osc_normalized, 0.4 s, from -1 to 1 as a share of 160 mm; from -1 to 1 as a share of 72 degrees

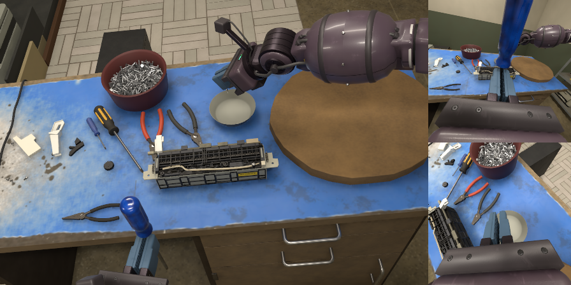R 822 -347 125, 71 25 -66, 33 -94 0, 5. L 609 37 234, 55 -84 -1, -84 -55 0, 4. Camera 329 103 801, 47 -37 -80, -73 -67 -11

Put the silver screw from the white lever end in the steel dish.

[0.007, -0.038, -0.215, -0.004, 0.005, -0.007, 0.91, 0.000, 0.000, 0.000, 0.000, 0.000, 0.000, 1.00]
